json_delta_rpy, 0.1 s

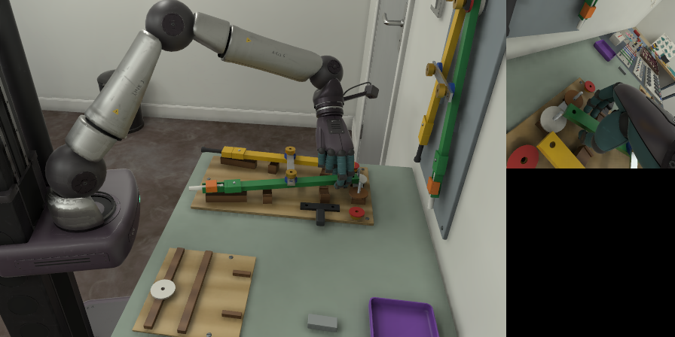R 614 -4 43, -2 -9 -100, -1 -100 9, 29, tips 15 25 124, 24 68 125, 7 68 126, -10 41 59, -22 40 54. Base. Camera 334 -785 593, 9 83 -54, 99 -12 -1

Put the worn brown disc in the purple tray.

{"arm": {"position": {"x": 0.3, "y": -0.1, "z": 2.2}, "thumb": {"thumb_x": -0.1, "thumb_y": -0.9, "thumb_z": 0.0}, "ring": {"ring_x": 0.0, "ring_y": -0.7, "ring_z": 2.5}, "little": {"little_x": 0.7, "little_y": -0.9, "little_z": 2.9}}}
